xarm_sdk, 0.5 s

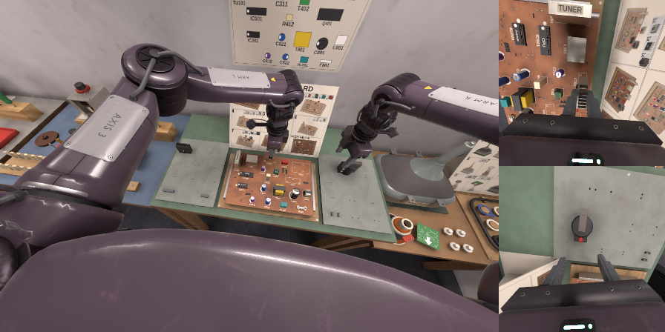R 536 -293 102, 0 0 -100, -98 -21 0, 60. L 531 -21 95, 0 0 -100, 100 0 0, 17. Base. Camera 125 8 636, 51 8 -86, 15 -99 0
right.set_servo_cartesian([536.5, -293.0, 102.0, -180.0, 0.1, -77.8])
right.set_gripper_position(463)
left.set_servo_cartesian([530.8, -21.2, 95.4, 179.8, 0.1, 90.0])
left.set_gripper_position(130)
base.move(0.0, 0.0, 0.0)

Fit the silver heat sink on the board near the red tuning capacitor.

right.set_servo_cartesian([542.6, -353.1, 95.3, -180.1, -0.1, -89.2])
left.set_servo_cartesian([531.0, -21.4, 90.2, 179.8, 0.2, 90.0])
left.set_gripper_position(62)
